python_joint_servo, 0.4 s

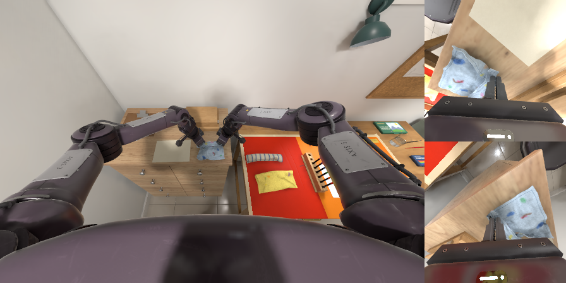R joints 78 12 -119 58 -41 8 80, 588 -46 931, 13 25 -96, -89 46 0, 2. L joints 65 20 -92 59 -53 -9 69, 585 69 930, 16 -23 -96, 82 58 0, 2. Torso joints 931. Base. Head 0 56. Camera 130 1 1629, 56 0 -83, 0 -100 0
right.servo_j([1.359, 0.214, -2.078, 1.014, -0.707, 0.147, 1.396])
right.gripper.move(0.002)
left.servo_j([1.136, 0.342, -1.604, 1.025, -0.923, -0.158, 1.201])
left.gripper.move(0.002)
torso.move(0.931)
base.move(0.000, 0.000, 0.000)
head.move(0.000, 0.977)

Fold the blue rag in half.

right.servo_j([1.345, 0.158, -2.078, 0.869, -0.708, 0.225, 1.351])
right.gripper.move(0.000)
left.servo_j([1.151, 0.284, -1.598, 0.890, -0.912, -0.095, 1.138])
left.gripper.move(0.000)
head.move(-0.003, 0.977)
